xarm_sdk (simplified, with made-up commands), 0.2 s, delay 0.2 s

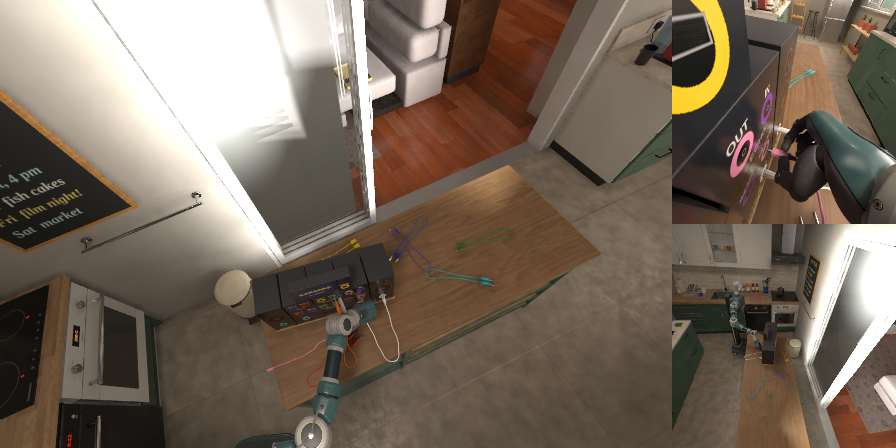R 636 -659 983, 47 6 -88, 12 -99 -1, 1, tips 16 35 106, 19 55 109, 7 46 62, -10 43 55, -22 42 50. Base. Camera 252 -690 2213, 53 8 -84, -8 -99 -14
arm.set_servo_cartesian([635.5, -658.9, 982.7, -179.4, -28.6, 6.4])
arm.set_gripper_position(7)
arm.move_thumb(15.6, 34.7, 106.3)
arm.move_index(19.4, 55.4, 108.9)
arm.move_middle(6.7, 45.6, 62.3)
arm.move_ring(-9.8, 43.4, 55.3)
arm.move_little(-21.8, 42.3, 50.3)
base.move(0.0, 0.0, 0.0)

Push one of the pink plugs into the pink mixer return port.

arm.set_servo_cartesian([638.3, -658.1, 985.1, -179.0, -30.5, 6.2])
arm.set_gripper_position(0)
arm.move_thumb(20.6, 59.2, 89.8)
arm.move_index(23.8, 32.9, 90.4)
arm.move_middle(6.7, 44.6, 63.3)
arm.move_ring(-9.8, 43.4, 56.3)
arm.move_little(-21.8, 42.2, 51.3)
